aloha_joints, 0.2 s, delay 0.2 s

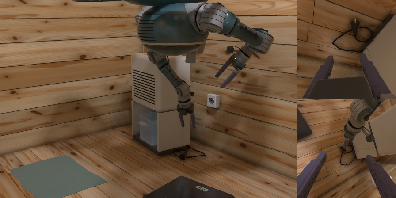R joints 65 17 -76 68 -77 75 -115, 329 28 477, -31 55 -78, 45 80 39, 80. L joints 37 30 -105 74 15 -51 -65, 287 200 212, 33 15 -93, -41 91 0, 52. Torso joints 153. Camera -903 -1034 782, 58 78 -24, 80 -60 -1
[0.654, 0.517, -1.837, 1.292, 0.265, -0.889, -1.135, 0.65, 1.131, 0.304, -1.324, 1.195, -1.338, 1.314, -2.003, 1.00, 0.153]

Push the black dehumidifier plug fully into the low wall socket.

[0.658, 0.523, -1.837, 1.309, 0.266, -0.898, -1.134, 0.65, 1.134, 0.307, -1.323, 1.202, -1.337, 1.317, -1.997, 1.00, 0.109]
